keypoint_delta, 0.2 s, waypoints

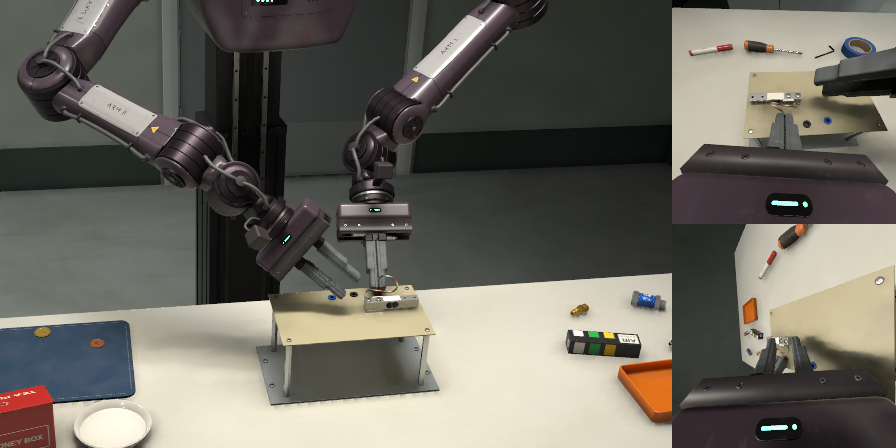R 65 857 1357, 80 57 -21, -60 78 -16, 22. L 116 888 1411, 8 61 -78, -100 2 -9, 1. Camera 1006, 3 49 87, 100 -6 0

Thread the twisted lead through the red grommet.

R500500500500500500500500500 L500501500475500498525499502
